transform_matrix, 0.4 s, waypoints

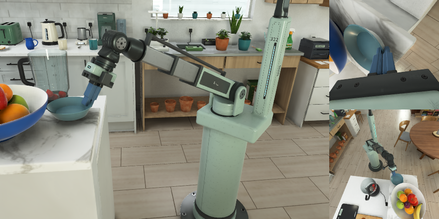R 860 -138 248, 53 -10 -84, -83 14 -54, 5. Camera 1351 545 616, -72 -54 -43, -61 79 3
matrix: -0.167 -0.830 0.532 0.860 -0.986 0.137 -0.096 -0.138 0.006 -0.541 -0.841 0.248; gripper: 0.005

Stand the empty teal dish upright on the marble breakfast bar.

matrix: -0.168 -0.838 0.520 0.880 -0.986 0.139 -0.094 -0.142 0.006 -0.528 -0.849 0.235; gripper: 0.000
